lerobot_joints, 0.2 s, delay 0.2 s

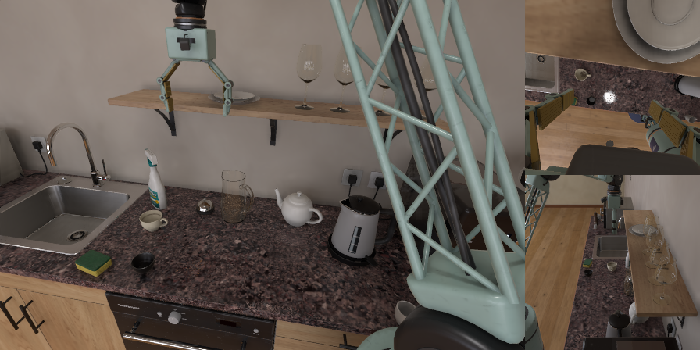R joints 46 28 82 -1 70 45, 591 -580 497, 0 -1 -100, -100 0 0, 176. Torso joints 285. Base. Camera 272 209 714, 11 -88 -46, -99 -15 5
{"j1.pos": 45.7, "j2.pos": 28.3, "j3.pos": 81.8, "j4.pos": -0.7, "j5.pos": 69.6, "j6.pos": 44.7, "grip.pos": 100, "t1.pos": 285.4, "forward.pos": 0.0, "left.pos": 0.0, "turn_left.pos": 0.0}

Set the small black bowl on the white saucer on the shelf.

{"j1.pos": 40.4, "j2.pos": 28.9, "j3.pos": 89.0, "j4.pos": 0.0, "j5.pos": 62.0, "j6.pos": 49.7, "grip.pos": 100, "t1.pos": 285.4, "forward.pos": 0.1, "left.pos": 0.0, "turn_left.pos": 0.0}
